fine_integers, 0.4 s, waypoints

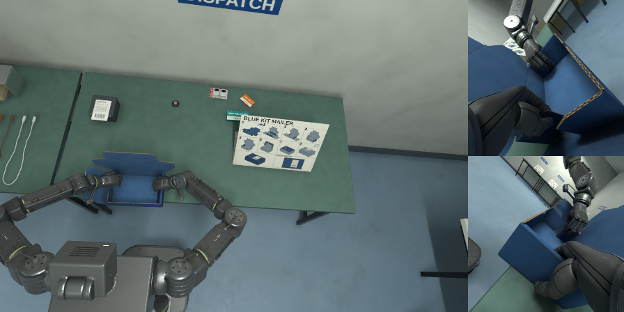R 444 -66 823, 1 11 -99, -1 99 11, 26, tips 12 23 105, 18 61 106, 4 61 105, -10 61 102, -23 58 92. L 458 142 848, 23 0 -97, -31 95 -8, 0, tips 13 -37 103, 18 -48 107, 4 -47 106, -10 -48 101, -17 -30 86. Base. Camera 96 -260 2227, 36 -10 -93, 3 -99 12
44400,-6622,82258,-147,31281,1796,2585,1232,2255,10460,1827,6095,10568,355,6106,10505,-1003,6071,10249,-2301,5795,9230,45799,14232,84760,-4730,28724,-619,0,1260,-3710,10276,1840,-4770,10664,401,-4695,10611,-999,-4753,10093,-1749,-2981,8592,0,0,0

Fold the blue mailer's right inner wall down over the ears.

44559,-6840,83980,-75,31386,-1041,2885,1234,2064,10456,1826,6129,10457,354,6183,10460,-1003,6198,10250,-2299,5920,9228,45798,14072,83545,-4682,29153,-489,0,1463,-5117,9631,1682,-3353,10113,413,-3961,10262,-992,-4701,10074,-2298,-4090,9176,2,24,-7
